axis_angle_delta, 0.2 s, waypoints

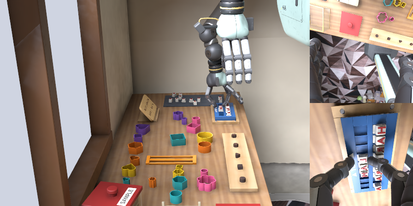R 291 -376 50, -9 4 -100, -98 17 9, 21, tips 0 -21 145, 23 94 136, 0 18 147, -23 93 136. L 417 357 409, 0 0 -100, 0 -100 0, 126, tips 0 76 145, 23 -74 147, 0 -74 147, -23 -74 147. Base. Camera 688 1465 726, -6 -94 -33, -100 8 -5

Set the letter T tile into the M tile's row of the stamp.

right position: 0.0 -0.1 0.1; gripper: 2.1; thumb: 0.0 0.1 0.0; index: 0.0 0.4 -0.4; middle: 0.0 0.0 0.0; ring: 0.0 0.8 -0.6
left position: 0.0 0.0 0.0; rotation: -0.74 0.67 0.04 0.1
base: 0.0 0.0 0.0
